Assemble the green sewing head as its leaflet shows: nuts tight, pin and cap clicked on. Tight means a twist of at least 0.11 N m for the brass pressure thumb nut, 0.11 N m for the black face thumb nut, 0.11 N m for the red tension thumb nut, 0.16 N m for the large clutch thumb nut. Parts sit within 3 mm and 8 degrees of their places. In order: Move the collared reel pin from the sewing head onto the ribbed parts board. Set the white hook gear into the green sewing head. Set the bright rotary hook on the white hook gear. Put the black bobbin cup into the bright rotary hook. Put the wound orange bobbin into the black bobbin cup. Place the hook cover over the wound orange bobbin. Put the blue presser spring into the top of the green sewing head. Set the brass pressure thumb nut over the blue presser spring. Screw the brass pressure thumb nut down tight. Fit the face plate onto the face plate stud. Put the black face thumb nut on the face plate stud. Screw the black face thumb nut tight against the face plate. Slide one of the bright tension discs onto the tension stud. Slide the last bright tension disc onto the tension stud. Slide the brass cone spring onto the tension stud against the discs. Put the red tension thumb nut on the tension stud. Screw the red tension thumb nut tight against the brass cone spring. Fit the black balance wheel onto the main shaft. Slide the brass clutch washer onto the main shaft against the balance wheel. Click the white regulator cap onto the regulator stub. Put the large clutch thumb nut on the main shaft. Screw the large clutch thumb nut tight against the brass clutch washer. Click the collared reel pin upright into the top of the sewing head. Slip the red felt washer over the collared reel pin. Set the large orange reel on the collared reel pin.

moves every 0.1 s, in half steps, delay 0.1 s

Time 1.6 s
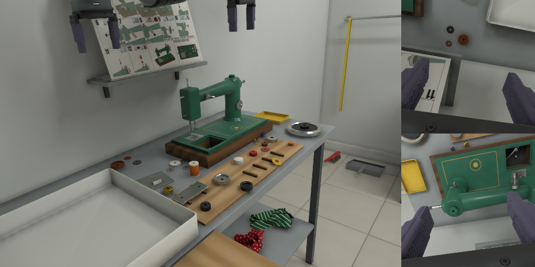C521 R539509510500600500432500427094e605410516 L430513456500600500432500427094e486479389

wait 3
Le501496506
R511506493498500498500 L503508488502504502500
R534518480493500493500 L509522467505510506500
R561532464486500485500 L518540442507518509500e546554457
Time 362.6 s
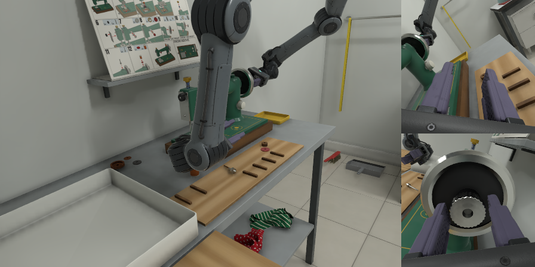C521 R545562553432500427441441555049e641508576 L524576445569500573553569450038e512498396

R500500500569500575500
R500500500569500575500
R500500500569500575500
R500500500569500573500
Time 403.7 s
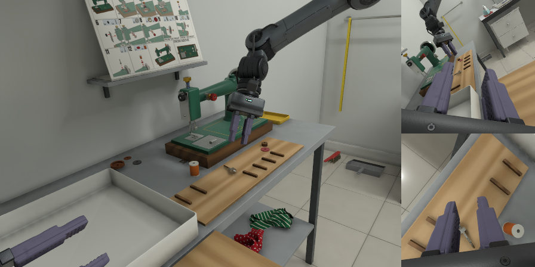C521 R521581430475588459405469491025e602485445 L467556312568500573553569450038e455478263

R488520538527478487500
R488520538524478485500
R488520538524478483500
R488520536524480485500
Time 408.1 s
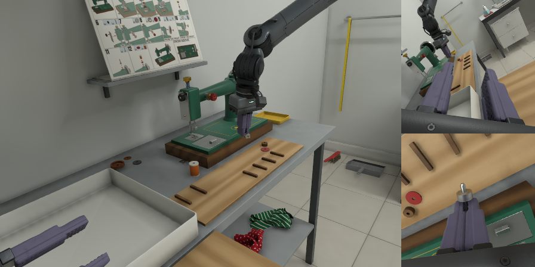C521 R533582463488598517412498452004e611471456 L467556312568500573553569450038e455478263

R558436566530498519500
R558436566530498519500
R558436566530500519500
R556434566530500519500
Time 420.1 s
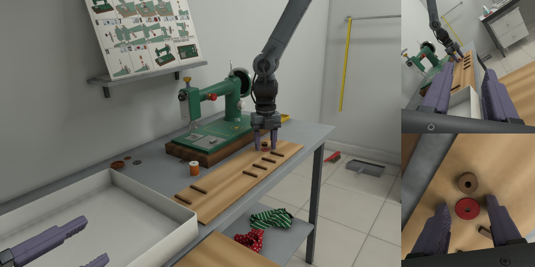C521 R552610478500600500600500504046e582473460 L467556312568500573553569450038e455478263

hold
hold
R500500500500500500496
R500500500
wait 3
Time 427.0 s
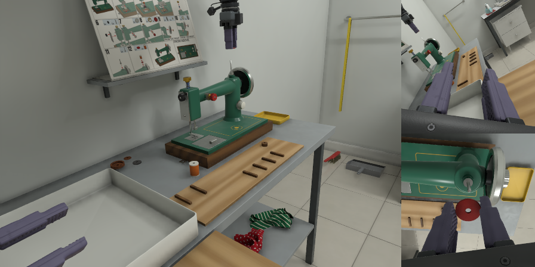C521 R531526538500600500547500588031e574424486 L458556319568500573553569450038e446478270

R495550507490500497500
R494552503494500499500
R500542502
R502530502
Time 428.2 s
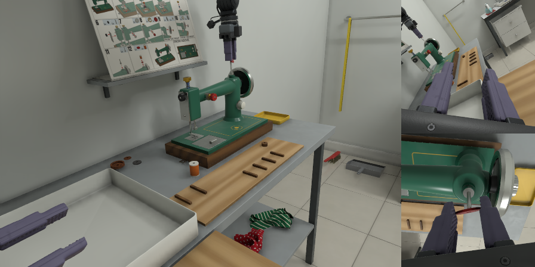C521 R531536539501600496547503588031e564432484 L458556319568500573553569450038e446478270

R500452502
R500452500
R500468500
hold
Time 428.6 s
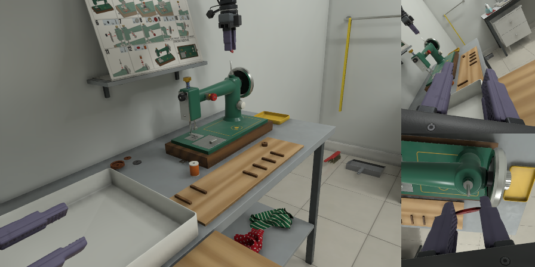C521 R531525539501600496547503588031e568425486 L458556319568500573553569450038e446478270

hold
hold
R508514479
R519530454
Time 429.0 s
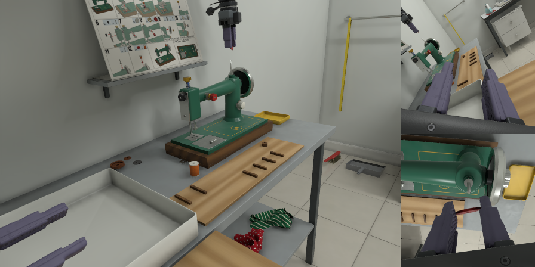C521 R531525539501600496547503588031e570425486 L458556319568500573553569450038e446478270

R527542435
R530546424
R531550420
R533552420502500502500e560508493
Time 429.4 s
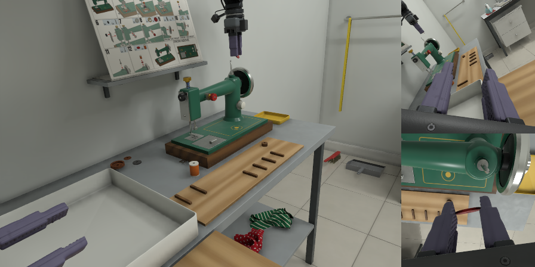C521 R537535524501600496547503588031e586427485 L458556319568500573553569450038e446478270

R531554420
R527556422
R524562425500500500500
R518568429
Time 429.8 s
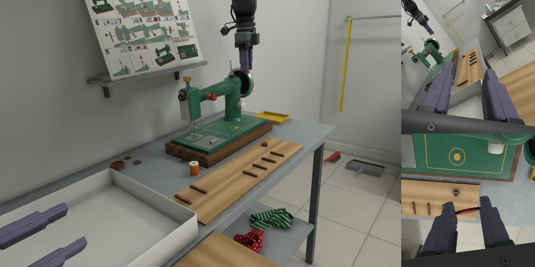C521 R543547506501600497547502588031e595431483 L458556319568500573553569450038e446478270

R513574436
R509578441502500500500
R506582445
R500586450502500502500
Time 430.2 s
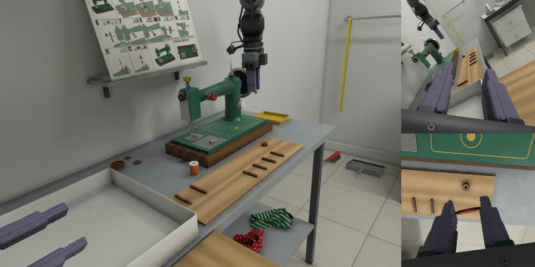C521 R546564492501600498547501588031e592440482 L458556319568500573553569450038e446478270

R499588454
R497588454e458554489
R497588456
R495586458502500502500
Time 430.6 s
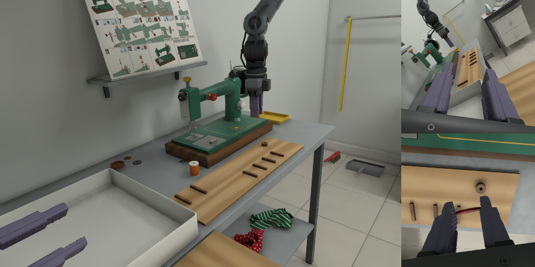C521 R546582483501600499547501588031e586449480 L458556319568500573553569450038e446478270

R500580462
R501570472
R504560483
R507550491
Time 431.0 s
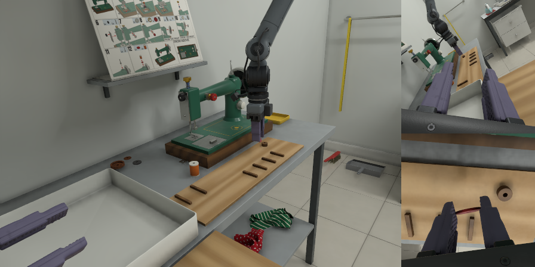C521 R546601474500600499547501588031e577464473 L458556319568500573553569450038e446478270

R506532495
R500516500
R496508504
R496508504
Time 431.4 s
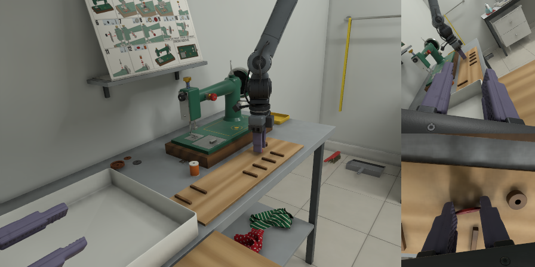C521 R546607473500600499547501588031e575468470 L458556319568500573553569450038e446478270

R496510504
R498510504
R498508502
R500508500502500500510
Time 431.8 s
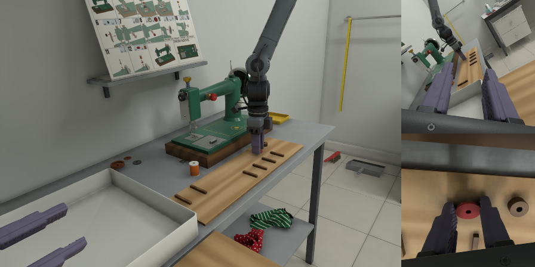C521 R545609474500600499547501588031e574470470 L458556319568500573553569450038e446478270

R500506500502500500508
R502502500
hold
hold
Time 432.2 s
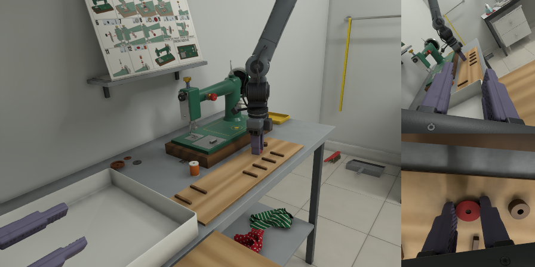C521 R545610474500600500547500588040e574470469 L458556319568500573553569450038e446478270

hold
R498502500500500500496
hold
R498502500500500500496
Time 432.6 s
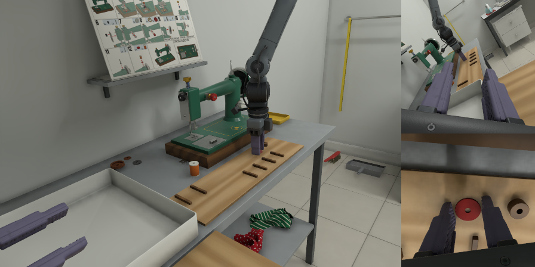C521 R545610474500600500547500588035e574470469 L458556319568500573553569450038e446478270

hold
R500502500500500500496
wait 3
R498476500
R498448504500498500500
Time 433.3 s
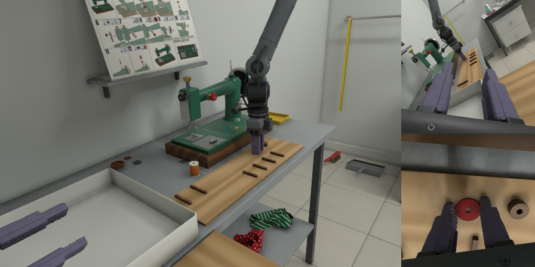C521 R545609474500600500547500588031e575469470 L458556319568500573553569450038e446478270

R496432521500496500500
R492428533498492500506
R487424548498488500500
R487422560500486500500e509438529
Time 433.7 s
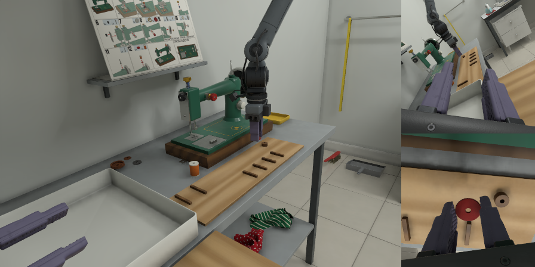C521 R544594479500600500543500590031e580456477 L458556319568500573553569450038e446478270

R487420564500484500500
R487418562500484498500
R487420560500484498500
R485420562500484500500
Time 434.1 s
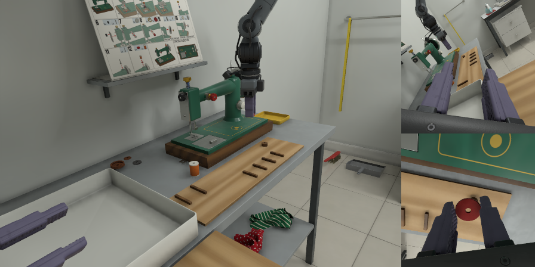C521 R541576493500600500532500595031e583443482 L458556319568500573553569450038e446478270

R485420564498486500500
R487420564498486500500
R485420564500484500500
R485422564500484498500
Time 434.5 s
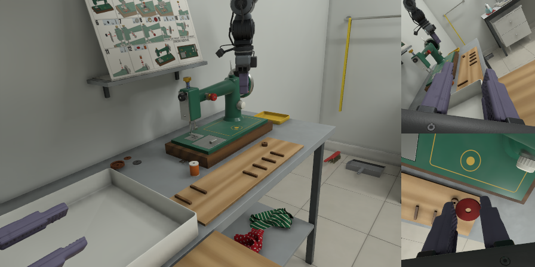C521 R538558507500600500521501598031e584433485 L458556319568500573553569450038e446478270

R485422566500486498500
R485422566500486500500
R487422566500486500500
R485424566500486500500
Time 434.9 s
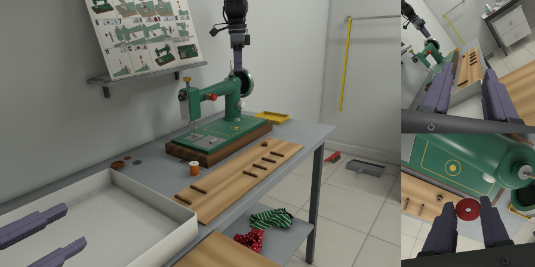C521 R535540522500600499509501600031e581425486 L458556319568500573553569450038e446478270

R485426564500484500500
R487434558502486500500
R491464543502490500500
R493498527500494500500
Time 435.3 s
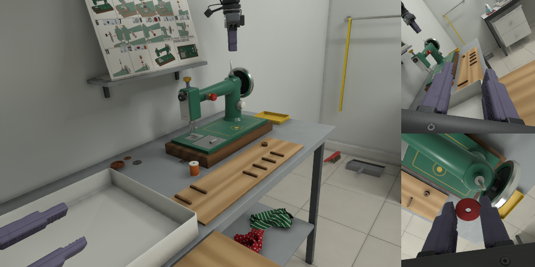C521 R531525536500600500498500600031e575421486 L458556319568500573553569450038e446478270

R497510512
R498504504
hold
hold
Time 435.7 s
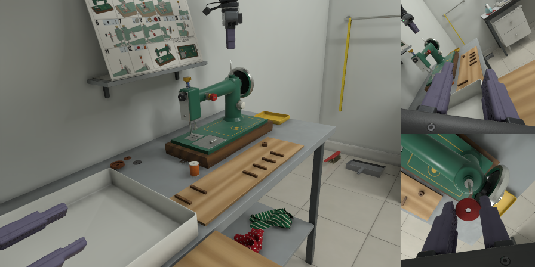C521 R531526538500600500497500600031e572422486 L458556319568500573553569450038e446478270

hold
hold
R498526504494500497500
R497550508489500495500
R494552503
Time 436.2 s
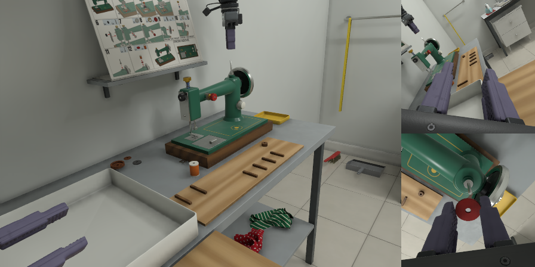C521 R531528539501600498497502600031e569424486 L458556320568500573553569450038e446478270

R500540500
R504530502
R500522500500500500500
R498512500
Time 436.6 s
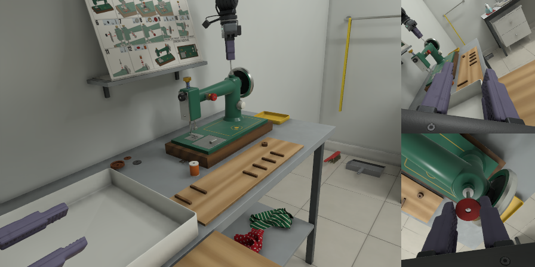C521 R531538539502600495497505600031e561432484 L458556319568500573553569450038e446478270

R500504500
hold
hold
hold
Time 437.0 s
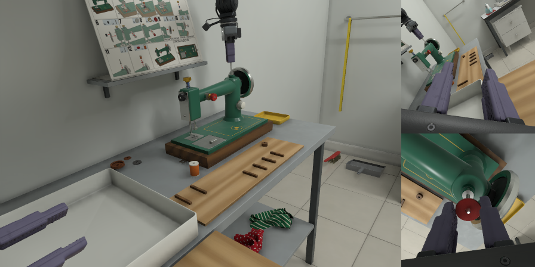C521 R530539539502600495497505600031e561433484 L458556319568500573553569450038e446478270

hold
R502504498504500502500
R504508496508500503500
R504514496
R500522496504500502500
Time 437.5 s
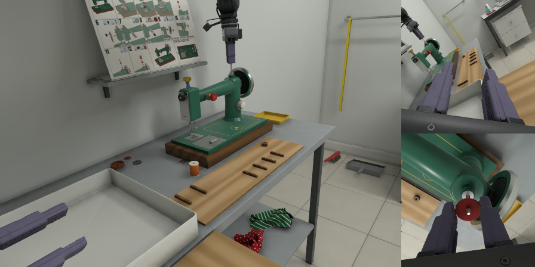C521 R531541538501600499497501600031e565432485 L458556319568500573553569450038e446478270

R498532498
R500536500
R502534500
R500526500500500500513
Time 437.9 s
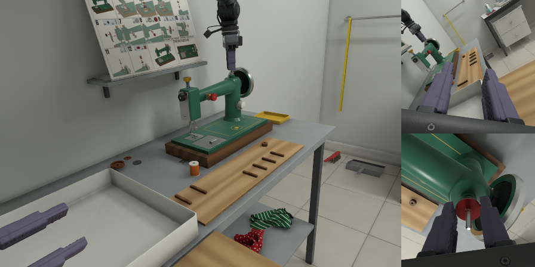C521 R531548538500600500496500600031e563437483 L458556319568500573553569450038e446478270

R500514500
hold
hold
hold
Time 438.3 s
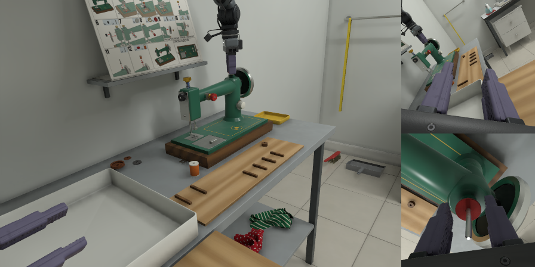C521 R531550538500600500496500600044e562438483 L458556319568500573553569450038e446478270

hold
R500494502
R500470502
R500444500
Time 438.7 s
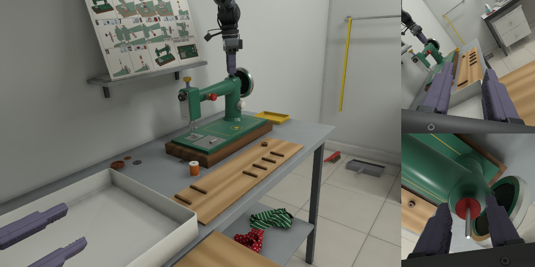C521 R531547538500600500496500600044e563436484 L458556319568500573553569450038e446478270

R497428494
R492428481
R480454450498498500500
R467482419498494500500
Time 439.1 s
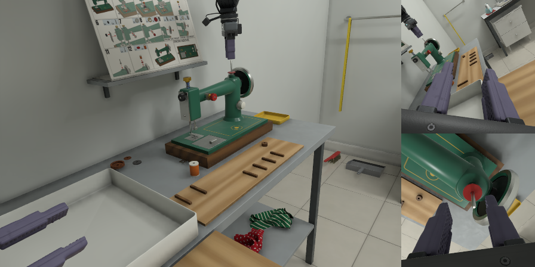C521 R529533533500600500496500600044e573425486 L458556320568500573553569450038e446478270

R461496404500494500500
R459498404500494500500
R461498404
R461496404500496500500
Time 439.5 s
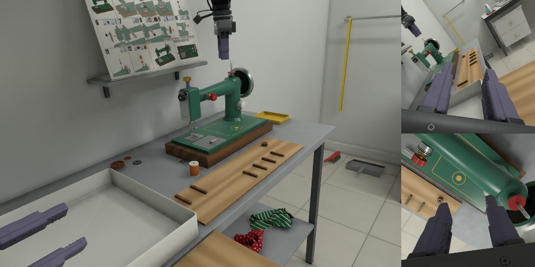C521 R520532511500600500492500600044e577423486 L458556319568500573553569450038e446478270

R461498404500494500500
R459498404498494500500
R459498404498494500500
R461498404498494500500
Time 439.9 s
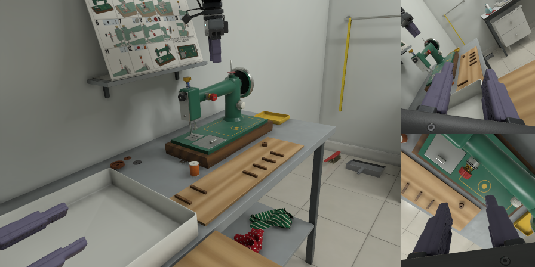C521 R511532490500600500487500599044e574424486 L458556319568500573553569450038e446478270

R461500402498494500500
R459504404500496500500
R459516408500494500500
R462532412500492498500e432520488
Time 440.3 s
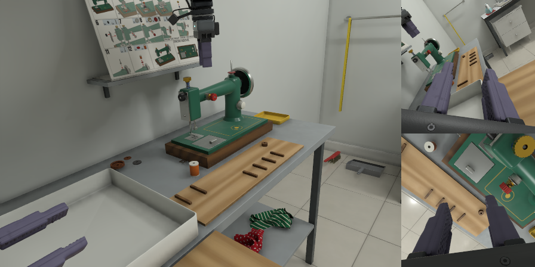C521 R503532471500600500484500599044e567426486 L458556319568500573553569450038e446478270

R467554423500494500500
R471572437500494500500
R476586452498494500500
R480594466498494500500
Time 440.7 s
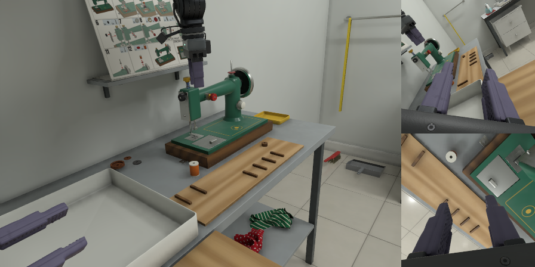C521 R495548454501600500478500598044e550437480 L458556319568500573553569450038e446478270

R485600476500496500500
R486600480500496502500
R488600481500494502500
R488600481500494500500
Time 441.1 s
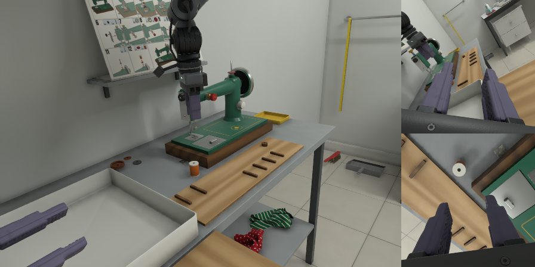C521 R492571449501600500474500597044e542451472 L458556319568500573553569450038e446478270

R488600479500494500500
R488598481500494502500
R492586487
R495568494
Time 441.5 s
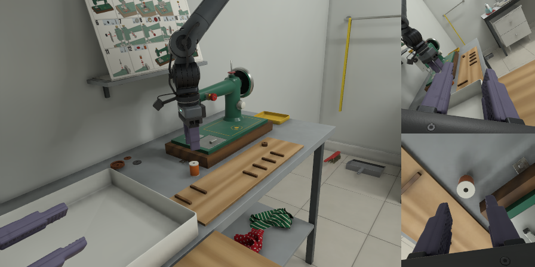C521 R490592445501600499471501596044e535465460 L458556319568500573553569450038e446478270

R498538498
hold
hold
hold
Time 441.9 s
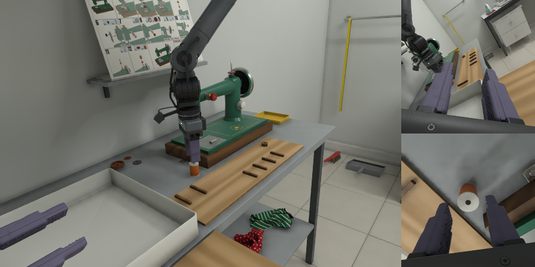C521 R489597445500600500471500596044e534469456 L458556319568500573553569450038e446478270

R500514500502500500500
R500530500
R502534498
R500530500
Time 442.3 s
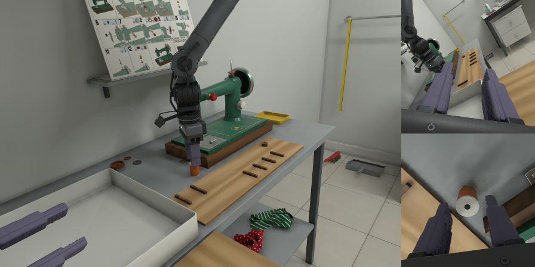C521 R489602445500600500471500596044e533472452 L458556319568500573553569450038e446478270

R500528500
R500526498
R500516500
hold
